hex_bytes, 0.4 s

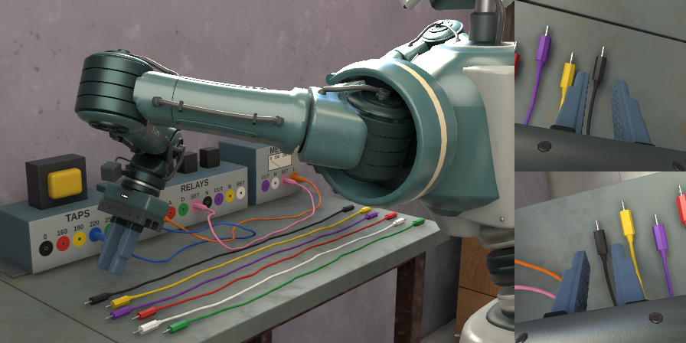R 184 416 1499, 33 87 36, 73 1 -68, 23. L -230 417 1059, -35 87 -36, -73 -1 68, 23. Base. Camera 1253, 0 24 97, 100 0 0

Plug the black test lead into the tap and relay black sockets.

7DA7F99D6800800800CB87E07F49D4800800800CA1800800800
